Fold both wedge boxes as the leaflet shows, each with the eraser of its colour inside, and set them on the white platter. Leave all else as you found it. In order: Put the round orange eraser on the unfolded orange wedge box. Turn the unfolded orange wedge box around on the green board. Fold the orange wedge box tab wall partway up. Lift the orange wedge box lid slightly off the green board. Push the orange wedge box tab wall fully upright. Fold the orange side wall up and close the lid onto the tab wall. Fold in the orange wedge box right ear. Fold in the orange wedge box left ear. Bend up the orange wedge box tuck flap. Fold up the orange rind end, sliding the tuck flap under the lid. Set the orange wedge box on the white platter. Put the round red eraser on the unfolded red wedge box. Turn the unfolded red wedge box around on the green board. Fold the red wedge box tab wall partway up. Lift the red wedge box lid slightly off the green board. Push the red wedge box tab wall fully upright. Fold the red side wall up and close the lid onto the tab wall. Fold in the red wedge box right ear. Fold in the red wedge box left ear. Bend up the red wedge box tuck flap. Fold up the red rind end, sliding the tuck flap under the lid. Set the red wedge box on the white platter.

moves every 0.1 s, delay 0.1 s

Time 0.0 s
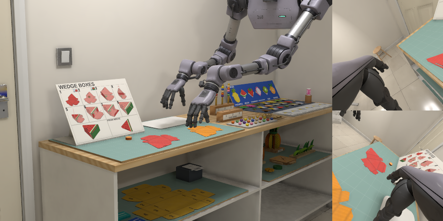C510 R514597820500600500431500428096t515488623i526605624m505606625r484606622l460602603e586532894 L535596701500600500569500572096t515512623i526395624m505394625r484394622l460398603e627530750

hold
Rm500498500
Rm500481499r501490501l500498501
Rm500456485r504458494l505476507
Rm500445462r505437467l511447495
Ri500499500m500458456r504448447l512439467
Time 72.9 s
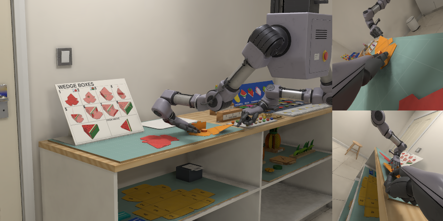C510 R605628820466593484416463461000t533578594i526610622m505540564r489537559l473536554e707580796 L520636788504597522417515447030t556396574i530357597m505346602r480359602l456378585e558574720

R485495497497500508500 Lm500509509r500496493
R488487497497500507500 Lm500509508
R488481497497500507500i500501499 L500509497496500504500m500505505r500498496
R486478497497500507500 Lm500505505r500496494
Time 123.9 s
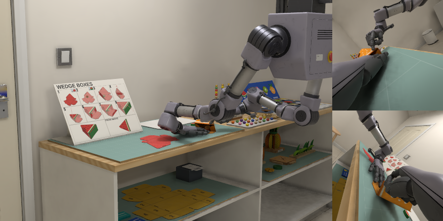C510 R567619807445584505419449469000t533578595i524590626m505540564r489537559l473536554e662597751 L537641784529592526432539438030t556396574i530357597m505346601r480355596l456379587e560583708

R507488523494495491500i500502500 L502490500i499506506r500501501l500500499
R508486529492494490500i501506500 L501488501498501501500i500503503l500499499
R508484531492495489500i501512499 L500487501495501502500m500498498l499497497
R508487528493495490500i502515497 L500486502491501504500i500496496m500497497r500499499
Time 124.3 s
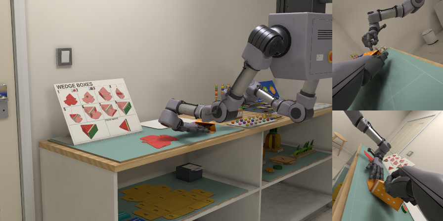C510 R570614816457590494416457468000t533578595i524590627m505540564r489537559l473536554e660596765 L537637784528593524432537437025t556396574i530362603m505350606r480356598l456381589e562584707

R505498518495497493500i501514497 L502485501487502505500i501495495m500497497l499498497
R503509509497498497500i501509497 L502483501485502506500i501496495l499498497
R501517502i501508497 L502484501486502506500
R500519500500500500500 L502488502489501505500i500499499
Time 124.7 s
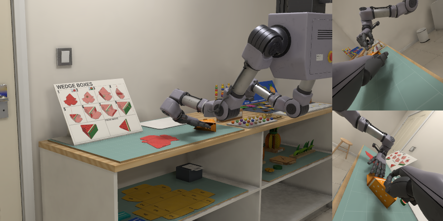C510 R572614822465593486414462466000t533578595i526605623m505540564r489537559l473536554e658592777 L537631783522597506428520434029t556396574i530358598m505346602r480355597l456380588e565583712

R500516499 L504494506493501503500
R500513500 L505501508
R500511500 L507504510
R500511500 L506504510
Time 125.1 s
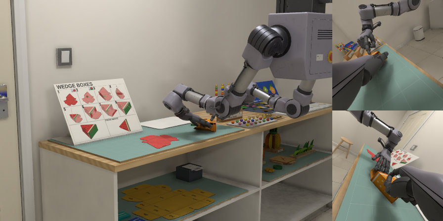C510 R572621822465593486414462467000t533578595i526610621m505540564r489537559l473536554e658592777 L539629786518598497427512433030t556396574i530357597m505346602r480355597l456380588e567580718

L507504510m500503503
R501505499 L506504509
L504502506m500500499l500499498
L500500501i500499499m500498497
